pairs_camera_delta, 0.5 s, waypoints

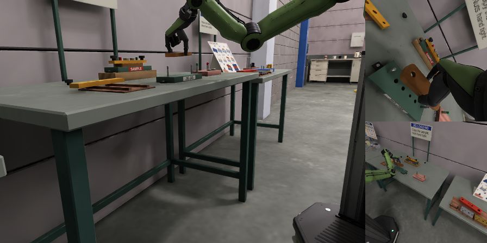R -15 -280 1012, 20 79 58, -89 -10 45, 29, tips 15 18 124, 15 78 125, 7 45 62, -10 43 56. Base. Camera 944, -2 -97 -24

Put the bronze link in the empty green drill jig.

position x=+10 y=+60 z=+22 rotation rx=+0.5 ry=+3.3 rz=+1.4 grip=-15 thumb thumb_x=+2 thumb_y=+43 thumb_z=-17 index index_x=+6 index_y=-45 index_z=-18 middle middle_x=+0 middle_y=+0 middle_z=+0 ring ring_x=+0 ring_y=-1 ring_z=+1 | base forward=+0 left=+0 turn_left=+0.0
